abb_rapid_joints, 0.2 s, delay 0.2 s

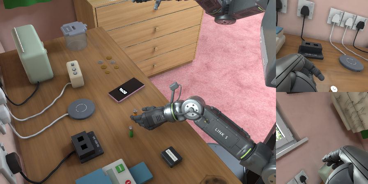R joints 32 42 -25 136 24 -56 108, 515 -93 1109, 43 86 -26, 90 -41 14, 81, tips 13 -10 103, 18 89 104, 3 90 105, -11 90 102, -24 88 86. L joints -14 12 -19 124 -28 -54 105, 470 147 813, 67 -47 -58, -57 -82 0, 26, tips 13 -12 105, 13 -64 105, 5 -37 63, -8 -34 55, -18 -33 50. Torso joints 687. Camera 317 679 1457, 20 -69 -70, -96 -27 -1
T_ROB_R: MoveAbsJ [31.8,41.9,-25.5,135.7,24.4,-56.1,108.4], vmax, fine, tool0;
T_ROB_R: g_MoveTo 80.6;
T_ROB_R: Set_thumb [12.5,-10.3,103.3];
T_ROB_R: Set_index [17.8,89.0,104.3];
T_ROB_R: Set_middle [3.3,89.6,105.3];
T_ROB_R: Set_ring [-10.6,89.9,102.2];
T_ROB_R: Set_little [-23.6,87.8,85.8];
T_ROB_L: MoveAbsJ [-13.7,12.2,-19.1,124.3,-28.0,-53.8,105.0], vmax, fine, tool0;
T_ROB_L: g_MoveTo 26.4;
T_ROB_L: Set_thumb [13.0,-11.7,104.7];
T_ROB_L: Set_index [12.8,-64.4,105.4];
T_ROB_L: Set_middle [4.8,-37.0,62.8];
T_ROB_L: Set_ring [-7.9,-34.1,55.3];
T_ROB_L: Set_little [-17.6,-32.6,50.1];
Set_torso [686.6];

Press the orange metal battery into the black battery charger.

T_ROB_R: MoveAbsJ [31.6,42.0,-25.4,135.7,24.4,-55.9,108.4], vmax, fine, tool0;
T_ROB_L: MoveAbsJ [-10.4,13.1,-21.9,119.8,-29.8,-53.6,109.1], vmax, fine, tool0;
T_ROB_L: g_MoveTo 16.9;
T_ROB_L: Set_thumb [13.0,-18.2,104.7];
T_ROB_L: Set_index [12.9,-56.6,105.4];
T_ROB_L: Set_middle [4.8,-37.0,62.9];
T_ROB_L: Set_ring [-7.9,-34.2,55.2];
T_ROB_L: Set_little [-17.4,-32.6,50.0];
